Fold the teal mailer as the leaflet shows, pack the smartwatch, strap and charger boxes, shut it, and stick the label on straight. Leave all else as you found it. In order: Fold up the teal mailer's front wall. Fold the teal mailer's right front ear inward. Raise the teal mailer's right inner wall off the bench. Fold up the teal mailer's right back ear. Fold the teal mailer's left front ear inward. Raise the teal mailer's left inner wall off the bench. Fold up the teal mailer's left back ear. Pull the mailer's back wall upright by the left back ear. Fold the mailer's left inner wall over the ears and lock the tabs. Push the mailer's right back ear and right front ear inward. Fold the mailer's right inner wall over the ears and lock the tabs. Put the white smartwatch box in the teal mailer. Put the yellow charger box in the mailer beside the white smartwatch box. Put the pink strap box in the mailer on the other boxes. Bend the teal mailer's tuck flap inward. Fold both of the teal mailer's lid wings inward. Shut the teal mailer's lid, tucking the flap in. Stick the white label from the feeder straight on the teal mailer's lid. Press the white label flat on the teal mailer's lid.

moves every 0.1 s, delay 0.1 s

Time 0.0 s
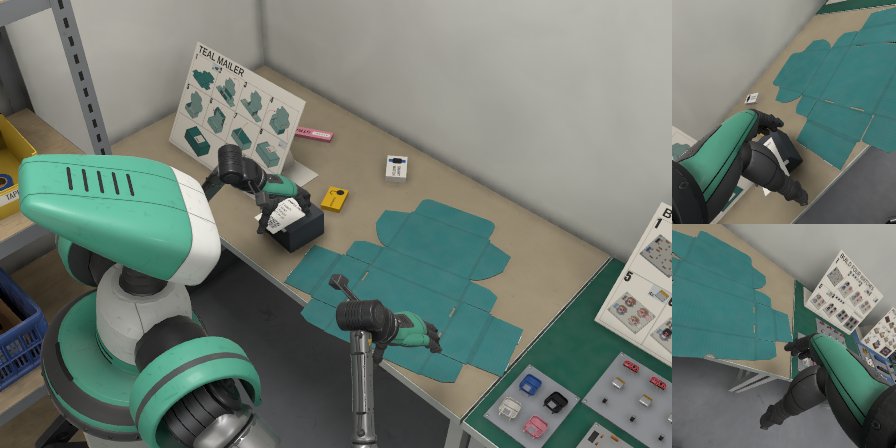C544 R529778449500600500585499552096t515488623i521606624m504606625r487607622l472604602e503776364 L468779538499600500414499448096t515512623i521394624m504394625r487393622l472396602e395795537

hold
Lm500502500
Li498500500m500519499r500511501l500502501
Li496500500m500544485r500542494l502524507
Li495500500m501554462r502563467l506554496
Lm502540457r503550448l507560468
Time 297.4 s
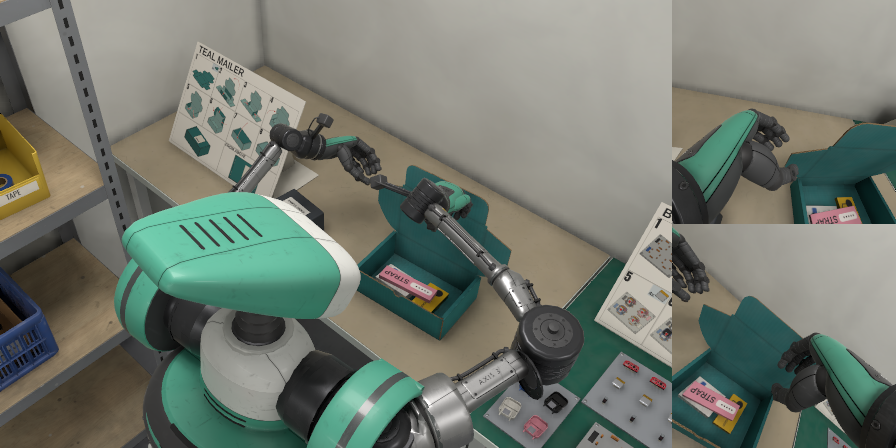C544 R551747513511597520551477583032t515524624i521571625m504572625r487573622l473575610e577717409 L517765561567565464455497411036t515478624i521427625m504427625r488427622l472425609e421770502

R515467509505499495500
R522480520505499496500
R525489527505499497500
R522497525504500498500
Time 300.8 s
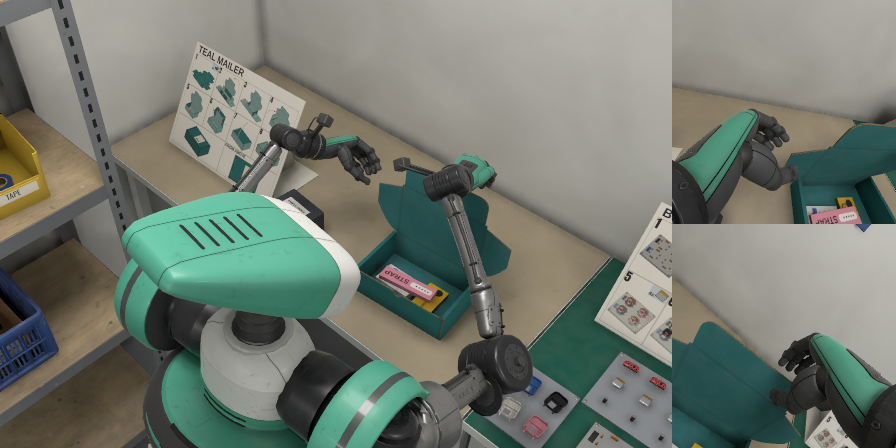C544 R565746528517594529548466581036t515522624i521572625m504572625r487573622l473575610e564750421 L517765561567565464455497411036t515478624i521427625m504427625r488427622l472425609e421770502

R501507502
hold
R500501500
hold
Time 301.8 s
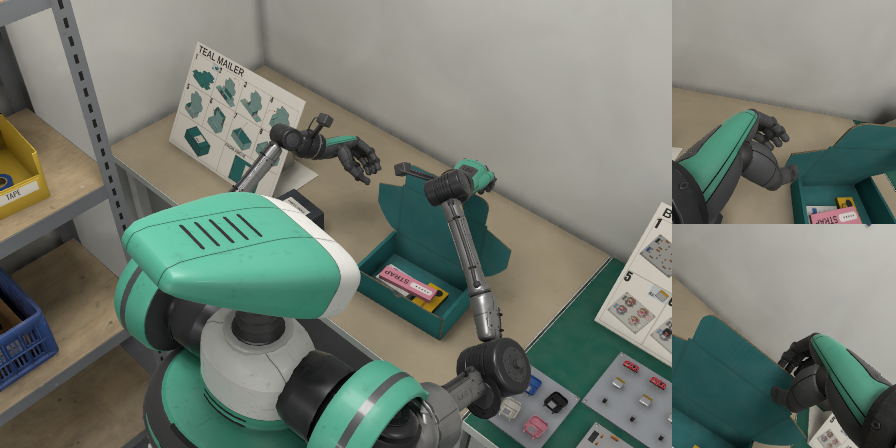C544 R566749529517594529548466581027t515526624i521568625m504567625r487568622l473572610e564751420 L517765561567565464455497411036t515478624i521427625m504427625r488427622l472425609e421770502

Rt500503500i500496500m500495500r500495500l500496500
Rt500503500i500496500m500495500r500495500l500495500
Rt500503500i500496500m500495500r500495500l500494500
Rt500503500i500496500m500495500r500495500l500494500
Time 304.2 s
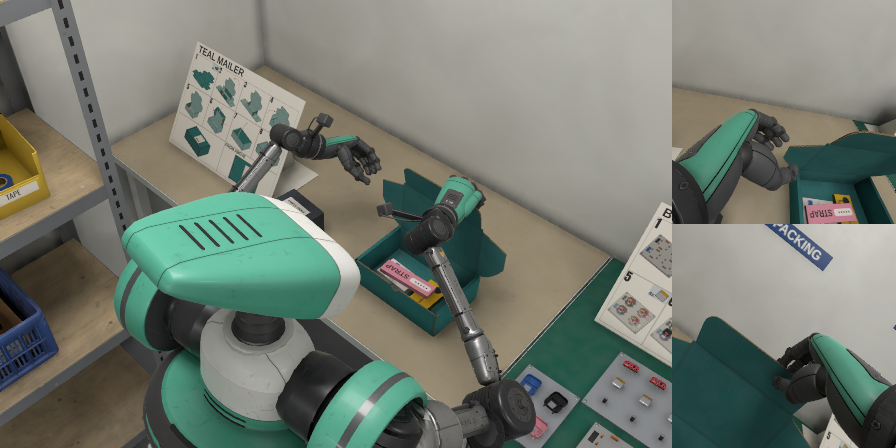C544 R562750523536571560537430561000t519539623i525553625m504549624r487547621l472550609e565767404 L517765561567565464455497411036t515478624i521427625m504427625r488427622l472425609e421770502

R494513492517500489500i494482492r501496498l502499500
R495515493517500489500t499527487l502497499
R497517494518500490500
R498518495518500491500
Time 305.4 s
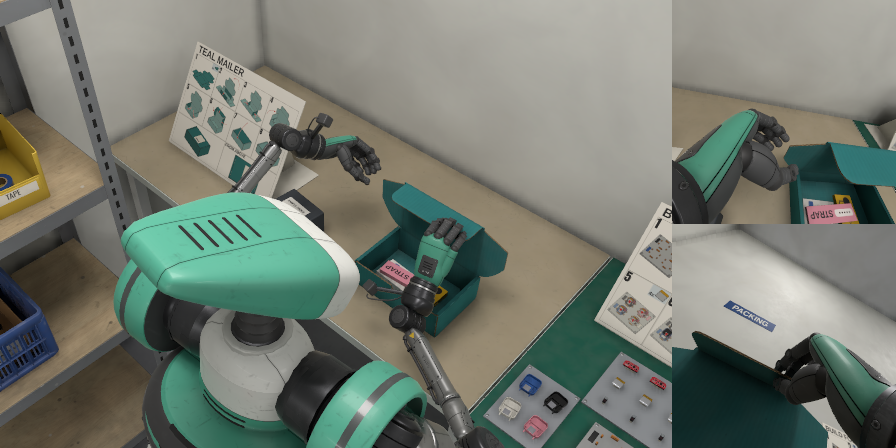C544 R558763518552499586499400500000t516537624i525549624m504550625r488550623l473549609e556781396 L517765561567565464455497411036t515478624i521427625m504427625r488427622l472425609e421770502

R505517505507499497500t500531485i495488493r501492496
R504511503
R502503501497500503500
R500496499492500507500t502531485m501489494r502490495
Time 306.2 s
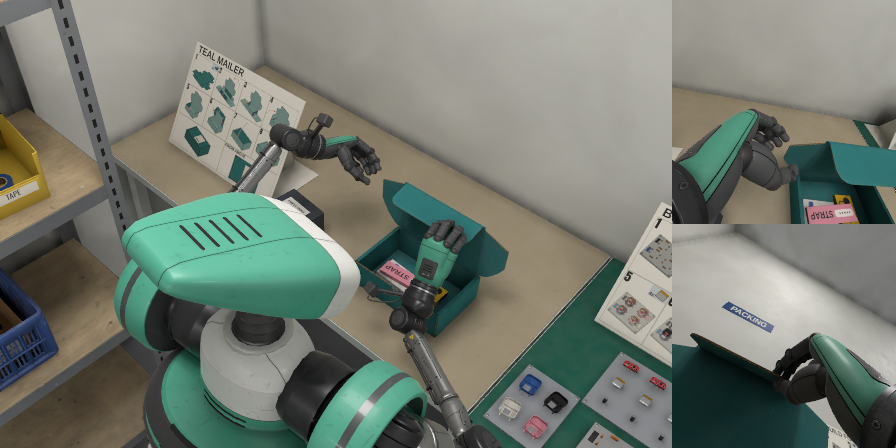C544 R558762519552508585504400507000t516537624i524549623m507549624r487549622l474548609e556781393 L517765561567565464455497411036t515478624i521427625m504427625r488427622l472425609e421770502

R502487500489500507500
R501492500493500504500m501491495l501499499
hold
hold
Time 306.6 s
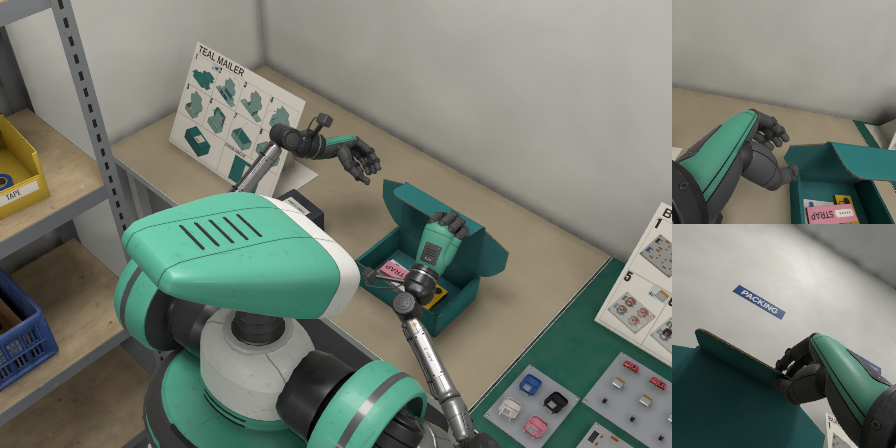C544 R558758519550525583512403522000t516537624i525550624m504549624r487548621l474548609e557781392 L517765561567565464455497411036t515478624i521427625m504427625r488427622l472425609e421770502

R500499499501500501500i495486493m501492496
hold
hold
Rt501520492i500492496m500494497r502495498l500499500
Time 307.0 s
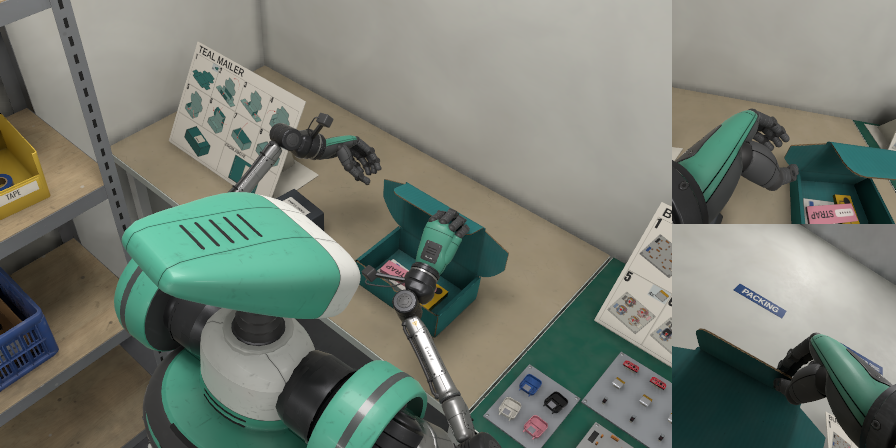C544 R558758519550525583513403522000t516538624i520550624m505550625r487548622l474548609e557781392 L517765561567565464455497411036t515478624i521427625m504427625r488427622l472425609e421770502

Rt500505498i502498499m500499499r500499499l500499500
Rt500499500i502501500m500501500r500501500l500501500
Rt500499500i501501500m500501500r500501500
Rt500499500i500502500m500502500r500502500l500502500
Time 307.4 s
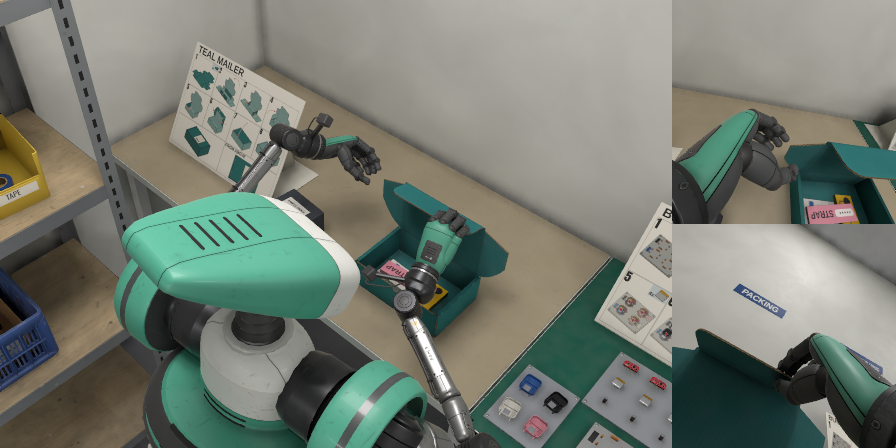C544 R558758519550525583513403521001t516535624i522552624m505551625r487550622l473549609e557781392 L517765561567565464455497411036t515478624i521427625m504427625r488427622l472425609e421770502

Rt500498500i500502500m500502500r500503500
Rt499493500i500508500m500510500r500509500l499511501
Rt499489500i500513501m500515500r500515500l500521501
R500500500t499487500i500513501r500518500l500520500
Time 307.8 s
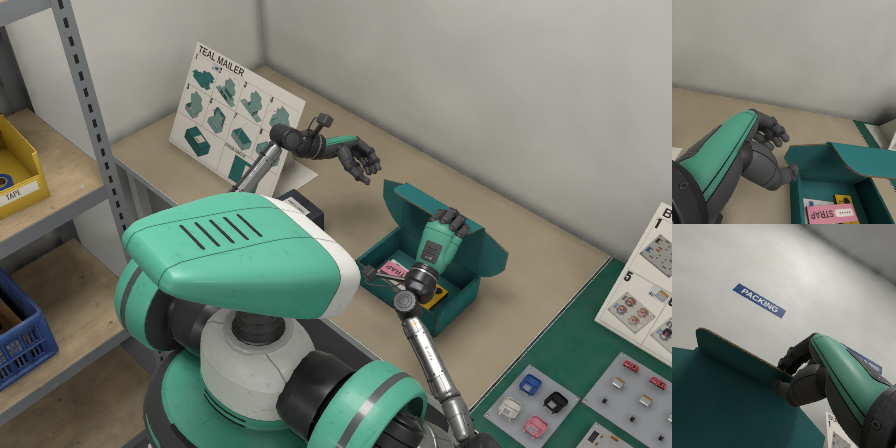C544 R558758519550525583513403521011t515531624i522558624m505558625r487556622l473556610e557781392 L517765561567565464455497411036t515478624i521427625m504427625r488427622l472425609e421770502

Rt500492500i499512500m499512500r500512500l500510499
Ri499507500r500507500l499506499
hold
hold
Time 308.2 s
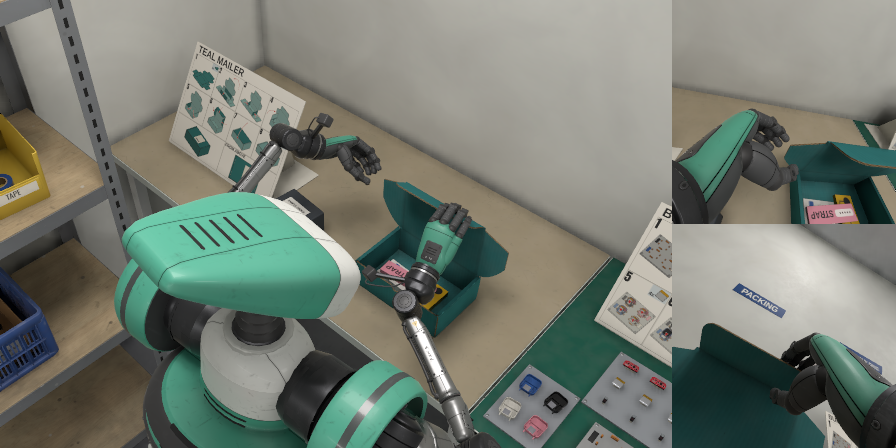C544 R558758519550525583513403521035t515521624i521571625m504572625r487572622l473573609e557781392 L517765561567565464455497411036t515478624i521427625m504427625r488427622l472425609e421770502

Rl500501500
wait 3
R498499497
R496498494
R494497489
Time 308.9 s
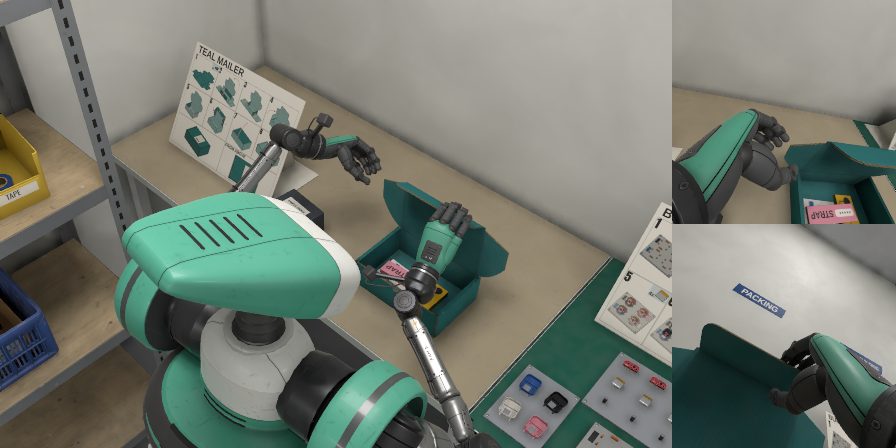C544 R558758518550525583513403521036t515521624i521572625m504573625r487572622l472575609e557782391 L517765561567565464455497411036t515478624i521427625m504427625r488427622l472425609e421770502

R492495485
R490494483
R491495483499500501500
R497496483499499504500
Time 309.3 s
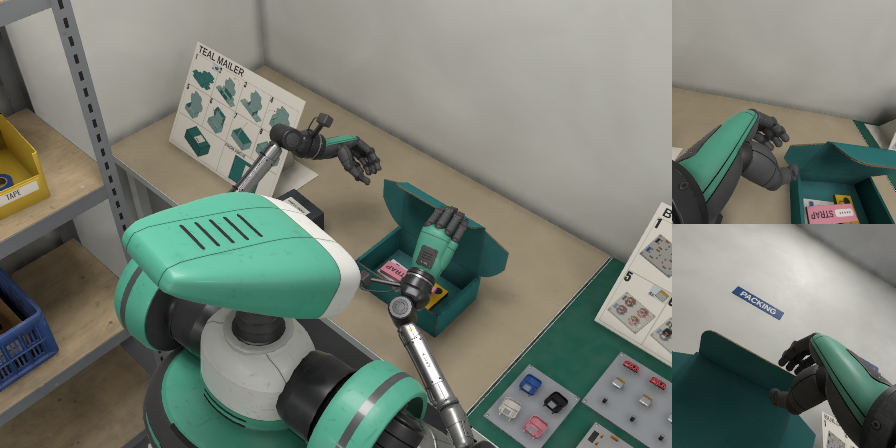C544 R554756512550525583513403521036t515521624i521572625m504573625r487572622l472575609e557783387 L517765561567565464455497411036t515478624i521427625m504427625r488427622l472425609e421770502

R505497484498498507500
R515499485496498512500e511494483
R521501485494497516500
R525502485494497518500
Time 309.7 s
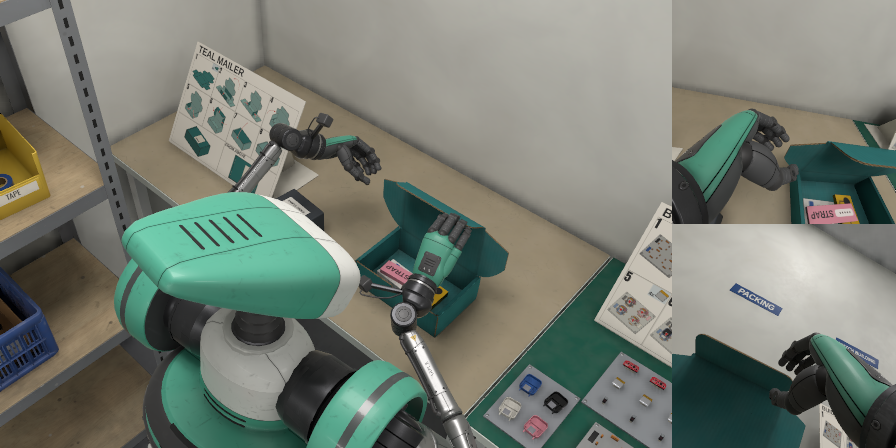C544 R557756506544534583524406526036t515521624i521572625m504573625r487572622l472575609e560781380 L517765561567565464455497411036t515478624i521427625m504427625r488427622l472425609e421770502

R525503486494496518500
R526502486494497518500
R526502486493497518500
R526502486493497518500e519477480
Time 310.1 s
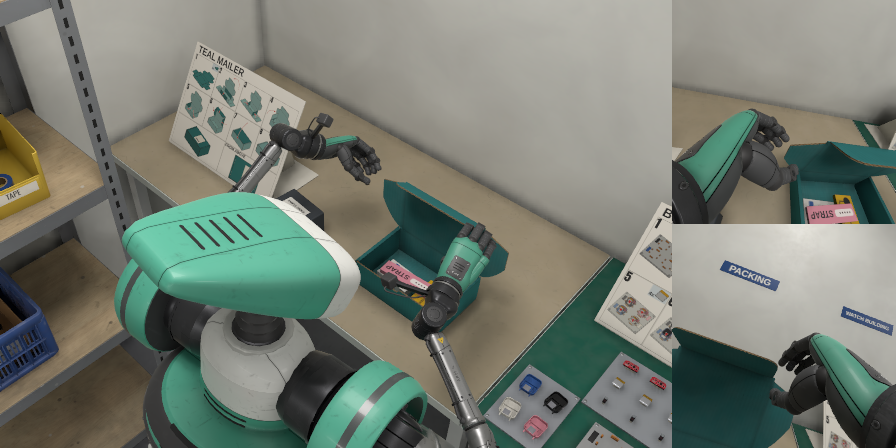C544 R567758500529550581545418535036t515521624i521572625m504573625r487573622l472575609e566776372 L517765561567565464455497411036t515478624i521427625m504427625r488427622l472425609e421770502

R526503486493496518500e519475480
R525502488494496518500e518475482
R523503491494497519500
R521503498493497519500
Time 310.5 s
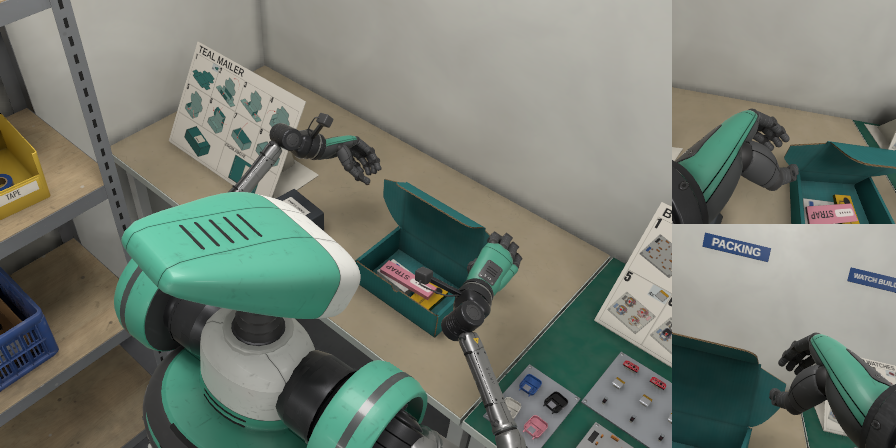C544 R576759495510562578562435544036t515521624i521572625m504573625r487573622l472575609e573766365 L517765561567565464455497411036t515478624i521427625m504427625r488427622l472425609e421770502

R518503503493497518500
R517503507493496518500
R516504508494497518500
R516504509494497518500
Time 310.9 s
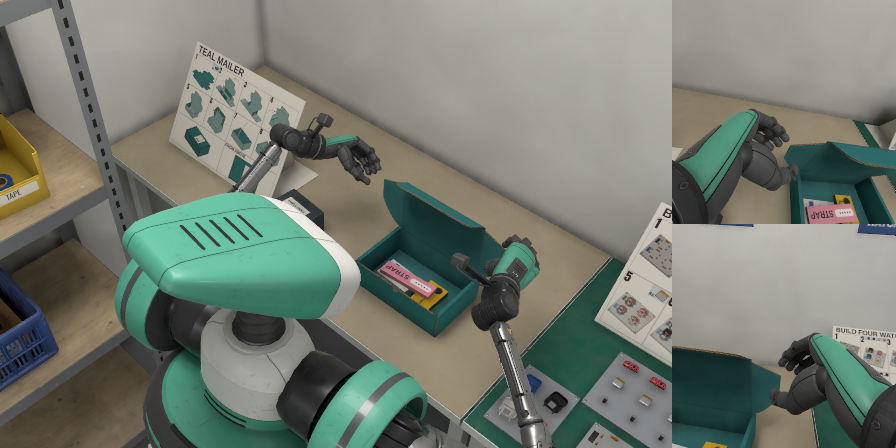C544 R583761496490569572573457552036t515521624i521572625m504573625r487573622l472575609e577760367 L517765561567565464455497411036t515478624i521427625m504427625r488427622l472425609e421770502

R515504510494496518500
R516504510493496519500
R516504509493497519500
R515504509494497518500
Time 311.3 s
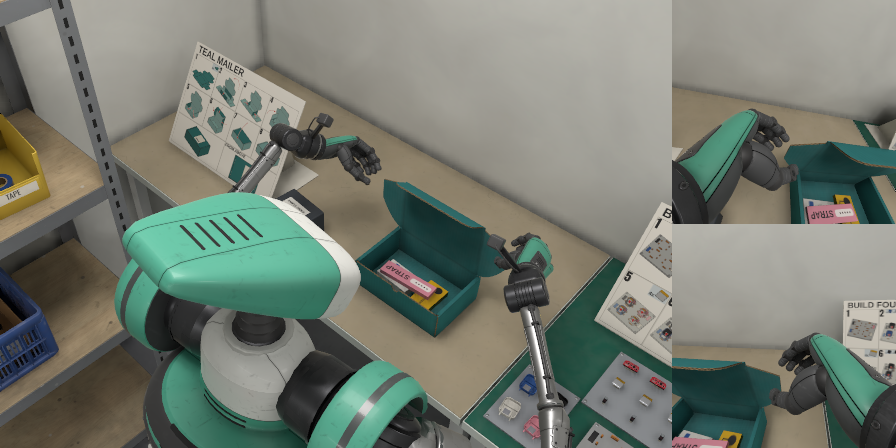C544 R588762500468569565579481559036t515521624i521572625m504573625r487573622l472575609e580756372 L517765561567565464455497411036t515478624i521427625m504427625r488427622l472425609e421770502

R514503509495497516500e503492516
R511502507496498512500
R507501504497499508500
R503501501498499504500
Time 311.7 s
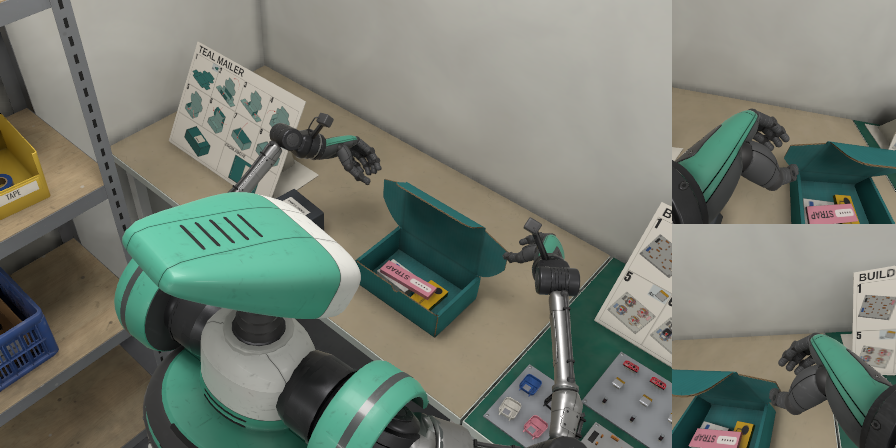C544 R593763503452565559578501562036t515521624i521572625m504573625r487573622l472575609e580754378 L517765561567565464455497411036t515478624i521427625m504427625r488427622l472425609e421770502

R501500500
hold
hold
R498501500501501500500 L502501500500500499500
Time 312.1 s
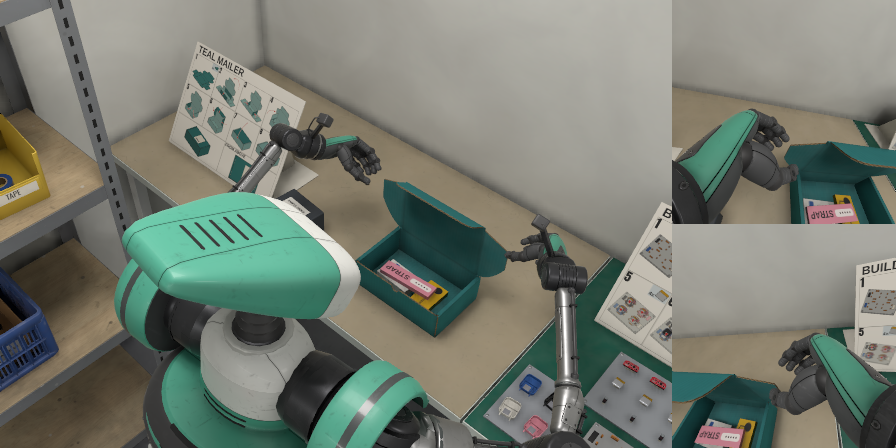C544 R593764503450565558578503563036t515521624i521572625m504573625r487573622l472575609e580753379 L517765561567565464455497411036t515478624i521427625m504427625r488427622l472425609e421770502

R495503501501502499500 L506503501501501499500
R491507502502504499500 L510507502501503499500
R489509504502505498500 L514508502502505499500
R489510505502505499500 L515510502501505498500
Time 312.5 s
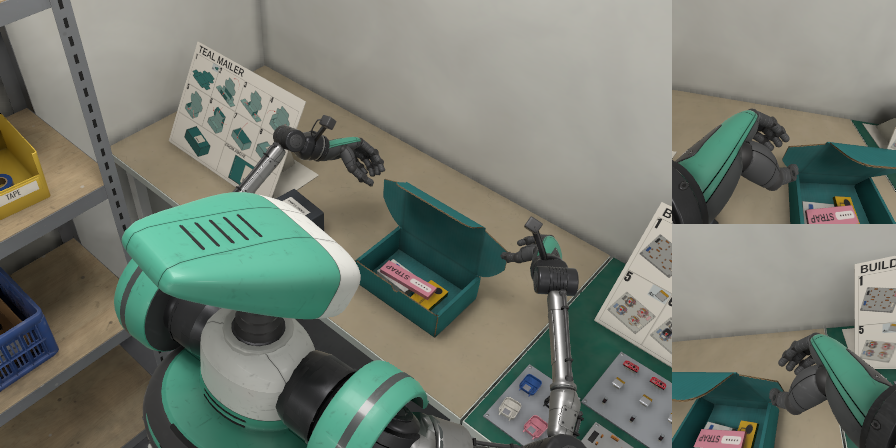C544 R590766504454564561581501559036t515521624i521572625m504573625r487573622l472575609e580755378 L521767562566565462451499413036t515478624i521427625m504427625r488427622l472425609e424770502

R489509506501504499500 L515510501502504499500
R491509507501502499500 L513510498501502499500
R493509508 L511509496
R494508508 L510509494
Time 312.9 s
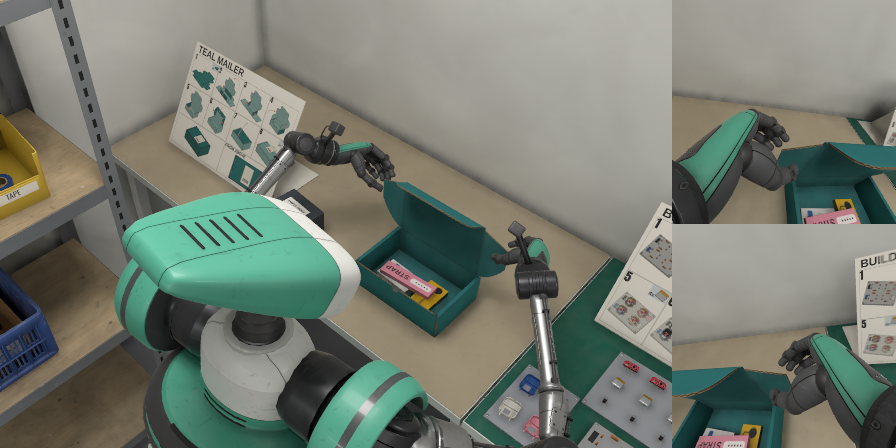C544 R587770507457564564583499556036t515521624i521572625m504573625r487573622l472575609e578758379 L526771561566564460448500415036t515478624i521427625m504427625r488427622l472425609e428771502

R494507508 L509508495
R496506505 L507506496
R497504504 L504504497
L502502498
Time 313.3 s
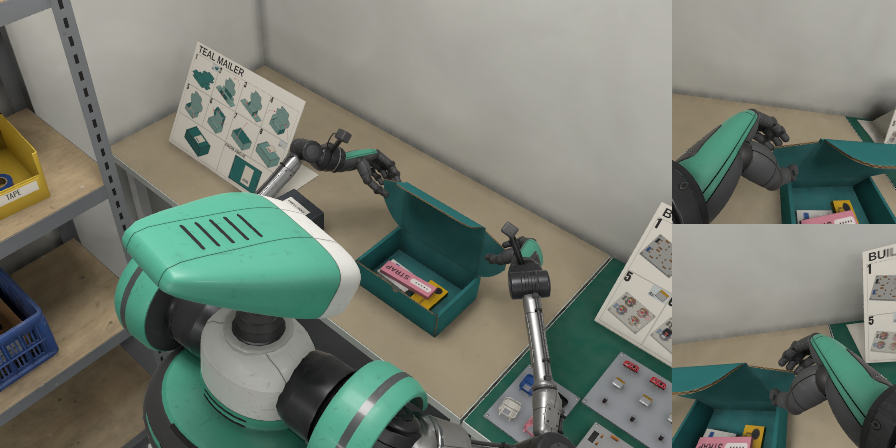C544 R585772510457564564583499556036t515521624i521572625m504573625r487573622l472575609e577760381 L529774559566564460448500414036t515478624i521427625m504427625r488427622l472425609e429772501

hold
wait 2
Rt500505500i500496500m500496500r501494500l500495500 Lt500496501i500504501m500505500r500506500l500505500
hold
Ri500496500m500496500r500494500l500495500 Lt500496500i500505500m500505500r500506500l500505500
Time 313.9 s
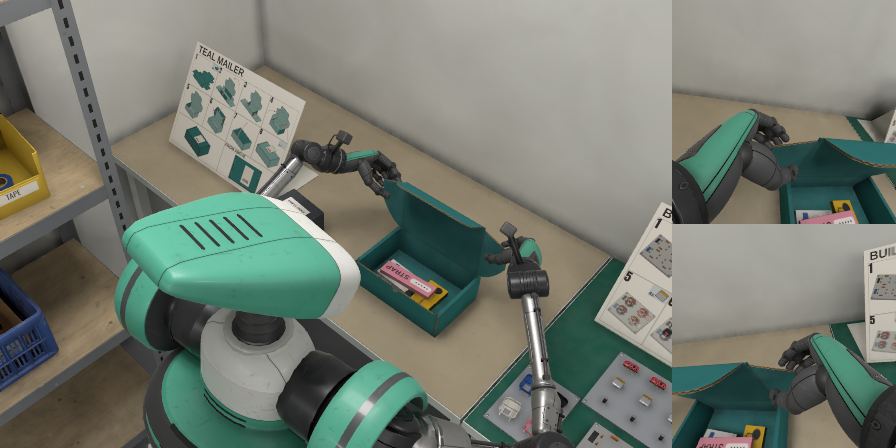C544 R585772510457564564583499556032t515524624i521570625m504571625r488569622l472572609e577760382 L529774559566564460448500414032t515477625i521429626m504430625r488430622l472428609e429772501

Rt500503500i500496500m500496500r500494500l500495500 Lt500494500i500507500m500505500r500506500l500505500
Rt500503500i500496500m500496500r500494500l500495500 Lt500494500i500507500m500505500r500506500l500505500
Rt500503500i500496500m500496500r500494500l500495500 Li500506500m500505500r500506500l500506500
Rt500504500i500496500m500496500r500494500l500495500 Lt500495500i500507500m500505500r500506500l500506500
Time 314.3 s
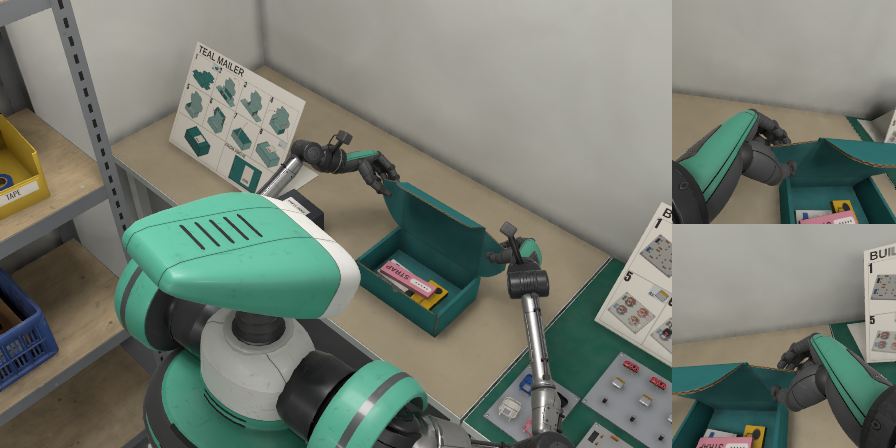C544 R585772510457564564583499556023t515528624i521565625m504565625r488562622l472566609e577760382 L529774559566564460448500414018t515470625i521437626m504436626r488438622l472434609e429772501

Rt500504500i500496500m500496500r500494500l500495500 Lt500495500i500507500m500505500r500506500l501506500
Rt500504500i500496500m500496500r500494500l500495500 Lt500494500i500507500m500506500r500501499l501506500
Rt500504500i500496500m500496500r500494499l500495500 Lt500494500i500508500m500506500l500506500
Rt500504500i500496500m500496500r500495499l500495500 Lt499494499m500506499l500506500
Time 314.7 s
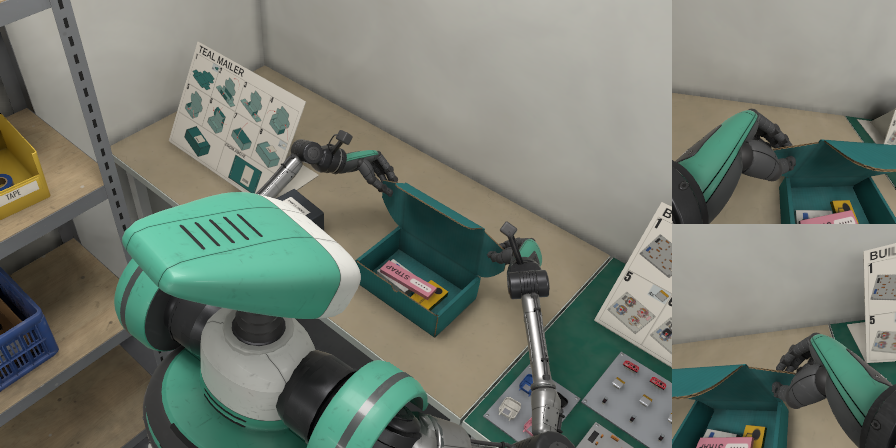C544 R585772510457564564583499556013t516532624i521560625m504561625r487555622l472559609e577760382 L529774559566564460448500414005t516464625i521445626m504443626r488442622l473442610e429772501

Rt499504500i500496500m500496500r500500499l500495500 Lm500506499
Rt500499500i500495500m500496500l500496500 Lt501490497i500506498m500502499l500506500
Rt500499500i500495500m500496500 Lt502481492i499510495m500504497r500501500
Ri500495500m500496500 Lt503474488i499514494m500506496r500502499
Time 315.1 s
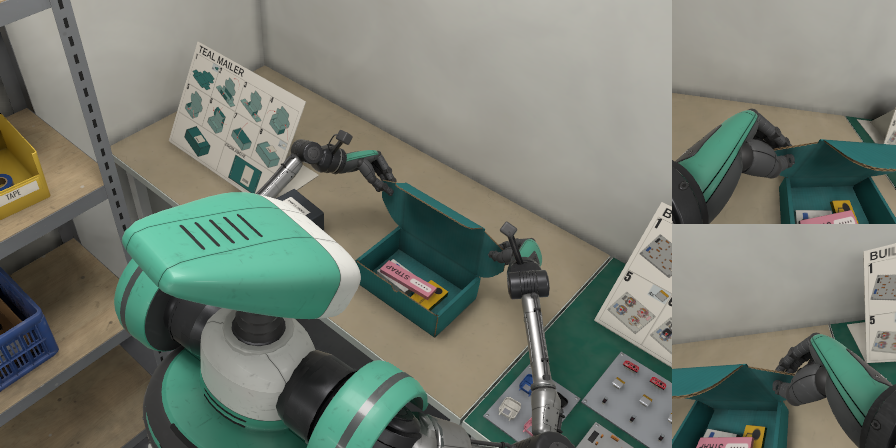C544 R585772510457564564583499556007t515534624i521555625m504555625r487555622l472554609e577760382 L529774559566564460448501414000t515462625i521448626m504446626r488441621l472449610e429772501

Rm500496500
Rt501511497i500496498m500499499 Li498515493m501508496r500502499
Rt502521493i499491496m500496498r500498499 Lt503477490
Rt503527490i499489495m500494497r501497499l500497500
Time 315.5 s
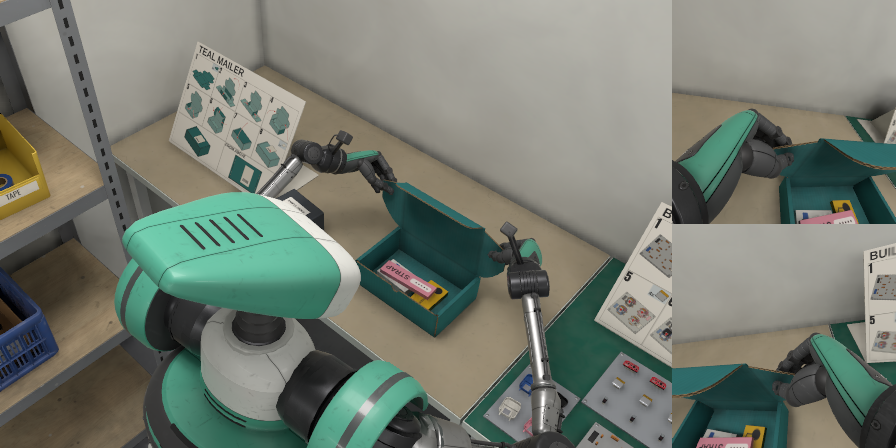C544 R585772510457564564583499556000t515537624i521550625m504553625r487555621l473553609e577760382 L529774559566564460448500414000t516460624i524449625m504446625r487442621l472451610e429772501

R500500499500501500500t502523491i499489495m501493497r501496498
R500500498500504500500i499487494l500497500 L499499498500497500500
R498500497501508500500m501492496l500498500 L498499497500492499500
R496500496502512500500m500493496 L497501496500488498500
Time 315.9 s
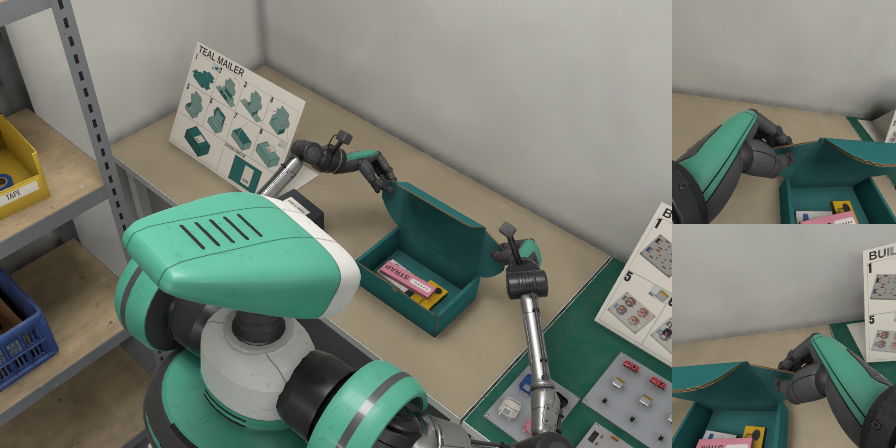C544 R585773510459564565584499554000t515538624i521550625m505552625r488555621l472550609e577761381 L529774559567564462450500413000t516460624i525449625m505446625r487442621l472451610e428774500

R494500496502516501500t502522490 L496501494500484498500
R494500496502518501500 L496501493500482498500
R493500496502519501500e491513505 L496500492500481498500i495516493
R492500496502519500500 L497500491499482497500
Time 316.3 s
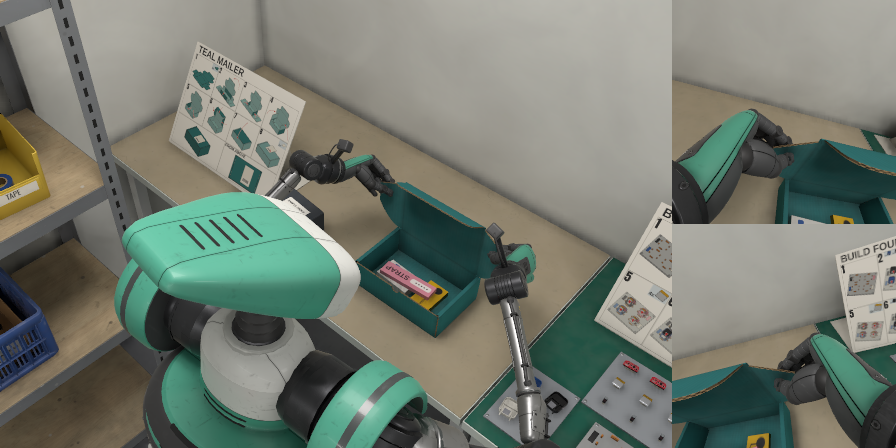C544 R584773509474562574594498534000t515538624i521550625m504552625r488555621l473549609e573766381 L528774558575562479471502404000t516460624i524449625m505446625r487442621l472451610e424779494

R491499497502520500500 L497501490499482497500
R490499497503519501500 L498502490499481497500t505477489i500515493r501503499
R489500498503519501500 L499502489499481498500
R487500499503519501500t504523491i499489495 L500502487499481498500
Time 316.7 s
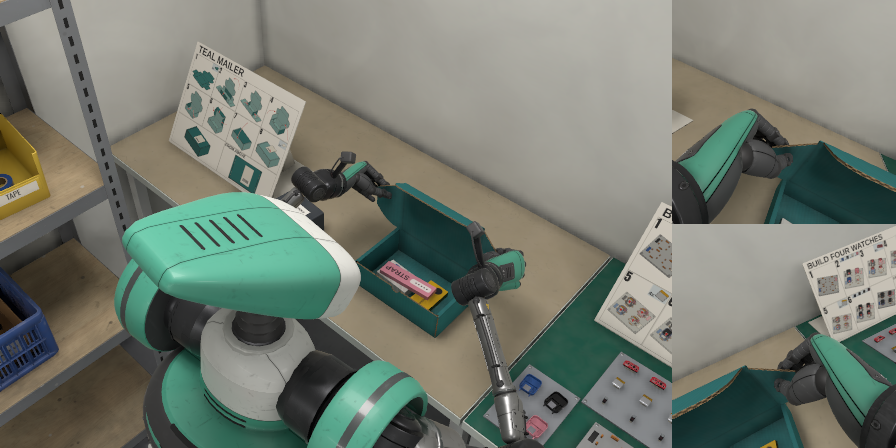C544 R581773507494559580600498509000t514538623i521549624m504553625r488556621l473549609e568772386 L527774555581559499497502400000t514460624i517448625m504445625r488441621l472451610e426786485

R486500500503519501500 L501503486499482497500
R484500502504518500500e483509524 L503503484500483497500
R482500504504516500500 L506503481500485497500t507478491
R480499508503512500500 L510502480500488498500e514506484
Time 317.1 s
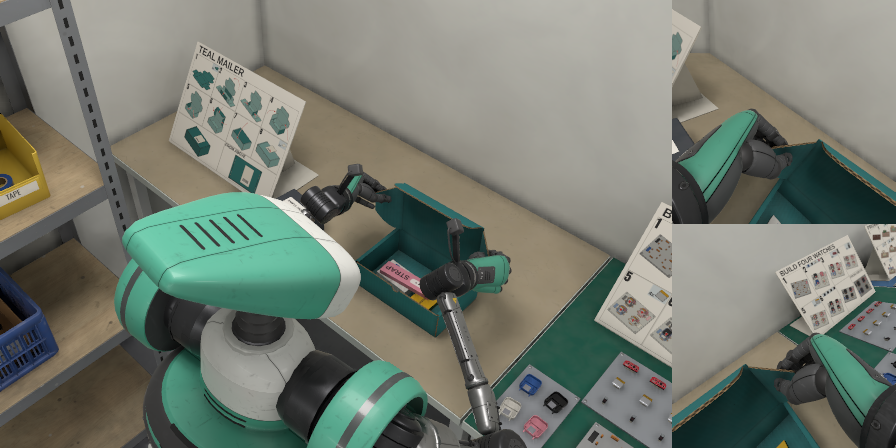C544 R577773507515556582599498483000t515539624i522550625m504552624r488554621l473549609e562776395 L526774551581556520522502403000t513459623i517447626m504446625r488443620l472451610e432791476

R480499512501508501500i497486494r500498499 L514502480499492499500e509501496
R482499513500505500500t503521491i497484493 L515501483499495500500i503518493m500505498e505498505
R486500512500502500500 L514502487499498500500t504477490i503517493e504497506
R489500510i501484493m501494498r500501501 L511502490e503498505
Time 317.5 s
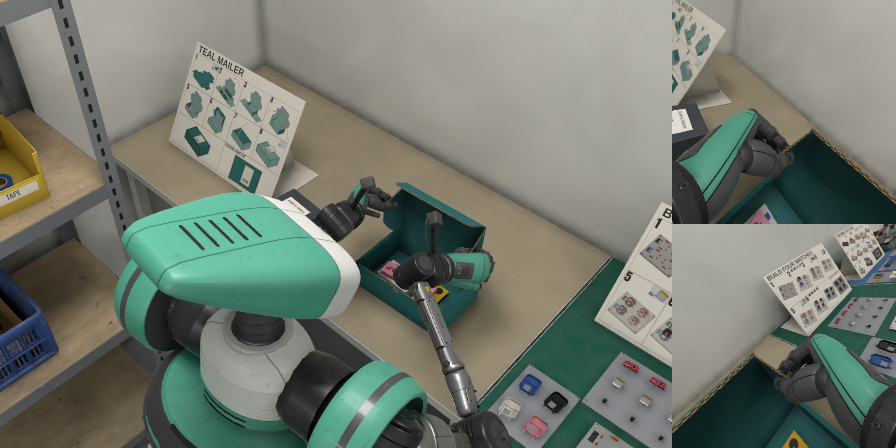C544 R572773510526555580595498470000t516540624i519554626m504552624r488552620l473549609e557777403 L529774546578554530535502406000t517459624i516444626m504446625r488444620l472451610e435791475

Rt501519492 Lt501480491i503520492m500507497e502499502
Lt499482492
Rt499517492i503479491m500491495 L508503495
hold
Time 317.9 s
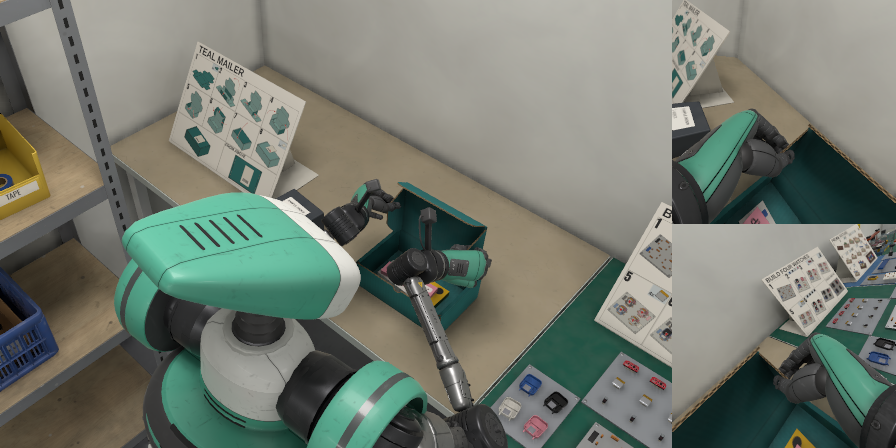C544 R571773511527554579595498469000t516541623i516556626m503554625r488553621l473549609e556777404 L530774545578554532536502407000t517457623i516442627m503445625r488444620l472451610e435791476

Rt500517493i504480492r500499500
R493502504502496500500 L506504494500503498500t498482492i504522491
R491504502504496499500 L504506492501503497500
R489506499506495496500t499517493m502491496r500499500 L501508489504502495500
R488508498508495493500 L499510487506502493500
